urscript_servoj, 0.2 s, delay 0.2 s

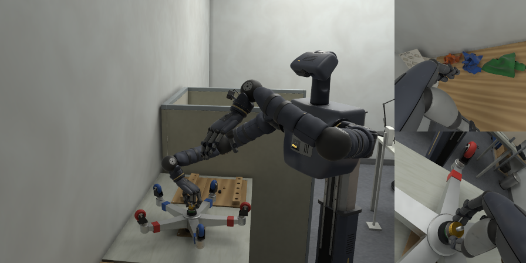R joints 35 47 -38 74 88 -104 -118, 444 -343 879, 0 1 -100, -67 74 0, 25, tips 15 26 124, 24 65 126, 7 66 126, -10 40 66, -22 39 59. L joints 103 32 -73 103 71 -98 66, 546 95 1280, 0 0 -100, -100 0 0, 96, tips 15 12 123, 21 -106 124, 4 -106 125, -13 -107 122, -28 -104 102. Torso joints 791. Base. Camera 1134 1150 1672, -42 -87 -26, -90 43 0
servoj([0.6151, 0.8142, -0.6609, 1.2838, 1.5388, -1.8177, -2.0556]) # right
rq_move(190) # right
set_thumb([0.015, 0.026, 0.124]) # right
set_index([0.024, 0.065, 0.126]) # right
set_middle([0.007, 0.066, 0.126]) # right
set_ring([-0.010, 0.040, 0.066]) # right
set_little([-0.022, 0.039, 0.059]) # right
servoj([1.7962, 0.5630, -1.2715, 1.7980, 1.2393, -1.7085, 1.1583]) # left
rq_move(0) # left
set_thumb([0.015, 0.012, 0.123]) # left
set_index([0.021, -0.106, 0.124]) # left
set_middle([0.004, -0.106, 0.125]) # left
set_ring([-0.013, -0.107, 0.122]) # left
set_little([-0.028, -0.104, 0.102]) # left
set_torso([0.791])
set_base([0.000, 0.000, 0.0000])

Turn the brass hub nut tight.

servoj([0.6089, 0.8170, -0.6544, 1.2880, 1.5414, -1.8094, -2.0384]) # right
rq_move(238) # right
set_thumb([0.018, 0.052, 0.115]) # right
set_index([0.022, 0.051, 0.121]) # right
set_middle([0.006, 0.054, 0.120]) # right
set_ring([-0.010, 0.040, 0.063]) # right
set_little([-0.021, 0.040, 0.057]) # right
set_base([0.000, 0.000, 0.0004])
